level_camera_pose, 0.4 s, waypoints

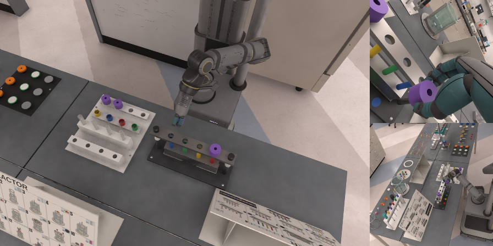R -6 781 469, -19 98 6, -37 -1 -93, 32, tips 13 14 104, 20 59 105, 5 58 106. Base. Camera 990, 2 86 50, 100 -2 0
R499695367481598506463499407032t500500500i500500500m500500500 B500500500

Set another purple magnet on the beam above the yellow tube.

R516694349474596506479500402017t500509499i500497499m500495499 B500501500
